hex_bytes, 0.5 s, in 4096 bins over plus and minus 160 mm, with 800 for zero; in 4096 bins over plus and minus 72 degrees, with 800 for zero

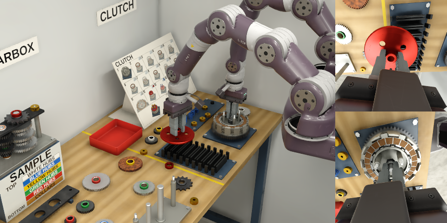R 253 929 1595, 0 100 0, 84 0 -54, 11. L 35 872 1394, 0 100 0, 72 0 69, 25. Base. Camera 1019, 0 50 87, 100 0 0

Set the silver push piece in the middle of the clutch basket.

7FD7FC82B800800800FFF800800800800800800FF6800800800
